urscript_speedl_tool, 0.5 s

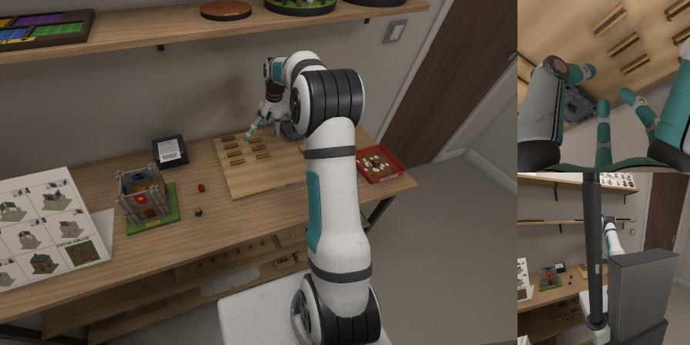R 48 599 738, -3 100 9, -33 -10 94, 43, tips 0 -29 146, 112 -36 129, 17 24 146, -17 24 147, -113 -37 129. Base. Head -18 49. Camera 717, 0 76 65, 100 0 0

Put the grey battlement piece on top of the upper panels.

speedl(in_tool([-0.239, 0.090, 0.079, 0.00, 0.00, 0.00]), a=5)
rq_move(187)
set_thumb([0.000, 0.000, 0.000])
set_index([0.000, 0.000, 0.000])
set_middle([0.000, 0.000, 0.000])
set_ring([0.000, 0.000, 0.000])
set_little([0.000, 0.000, 0.000])
set_base([0.000, 0.000, 0.000])
set_head([0.00, 0.00])
